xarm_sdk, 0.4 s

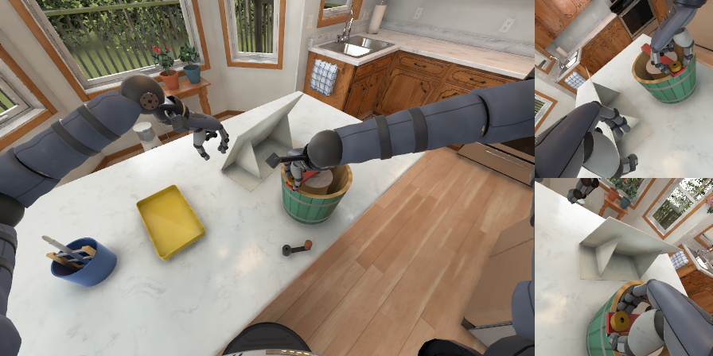R 516 -95 224, -1 0 -100, 98 17 0, 35, tips 16 21 124, 24 72 125, 6 71 125, -10 40 66, -21 39 59. L 569 133 293, 0 0 -100, -64 77 0, 34, tips 15 -23 124, 23 -71 126, 6 -71 126, -10 -40 67, -22 -39 60. Base. Head -2 48. Camera 129 -4 664, 67 -2 -74, -4 -100 0
right.set_servo_cartesian([516.3, -95.1, 224.4, -179.7, -0.3, 100.0])
right.set_gripper_position(313)
right.move_thumb(15.5, 21.1, 124.2)
right.move_index(23.5, 71.5, 125.3)
right.move_middle(6.1, 71.5, 124.9)
right.move_ring(-9.7, 40.1, 65.9)
right.move_little(-21.3, 39.1, 59.2)
left.set_servo_cartesian([568.8, 132.9, 293.3, 179.9, 0.1, -140.1])
left.set_gripper_position(298)
left.move_thumb(15.0, -22.6, 124.4)
left.move_index(23.3, -71.5, 125.8)
left.move_middle(6.0, -71.1, 125.5)
left.move_ring(-10.1, -40.2, 66.5)
left.move_little(-21.7, -38.7, 60.0)
base.move(0.0, 0.0, 0.0)
head.move(-2.1, 48.0)

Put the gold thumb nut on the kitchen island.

right.set_servo_cartesian([518.4, -94.7, 224.9, -180.0, 0.0, 48.9])
right.set_gripper_position(317)
right.move_thumb(15.7, 20.8, 124.2)
right.move_index(23.5, 71.6, 125.3)
right.move_ring(-9.8, 40.2, 65.7)
right.move_little(-21.0, 39.0, 58.8)
left.set_servo_cartesian([569.0, 133.6, 293.3, 180.0, 0.1, -140.1])
left.set_gripper_position(303)
left.move_thumb(15.2, -22.3, 124.5)
left.move_index(23.2, -71.6, 125.9)
left.move_middle(6.0, -71.7, 125.3)
left.move_ring(-10.1, -40.2, 66.6)
left.move_little(-21.1, -38.7, 59.4)
